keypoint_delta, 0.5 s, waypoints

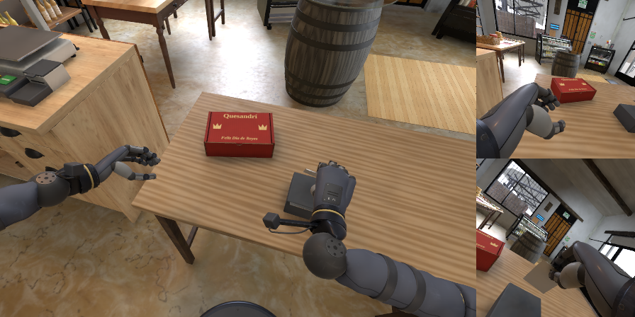R 203 475 318, 23 70 67, 24 -71 66, 0, tips 15 41 124, 21 54 125, 4 52 126, -12 50 121, -27 50 109. L -229 511 366, 77 63 10, -2 18 -98, 29, tips 15 -25 124, 21 -69 125, 4 -69 125, -13 -70 121, -28 -72 109. Base. Head 0 52. Camera 1479, 0 79 61, 100 0 0

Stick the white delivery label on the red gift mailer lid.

R494500516450500509441500511t501506498i501498499m500497498r500500500l500500500 L523494526448547418516498532t500535499i500468500m500465500r500466500l500468494 B500500500 E501500
